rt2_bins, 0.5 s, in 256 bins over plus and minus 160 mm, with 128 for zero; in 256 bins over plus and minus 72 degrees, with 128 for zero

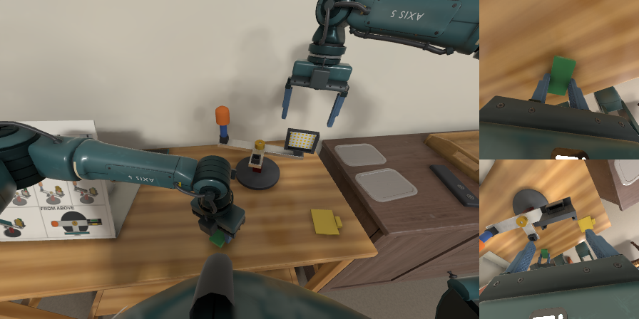R 499 -212 251, -11 7 -99, -41 -91 -1, 98. L 333 17 34, 1 0 -100, -60 -80 0, 35. Base. Head -6 43. Camera 112 -8 487, 73 -7 -68, -10 -100 0

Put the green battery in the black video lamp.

0 90 151 185 142 160 105 116 152 72 213 98 92 132 254 128 128 128 128 128
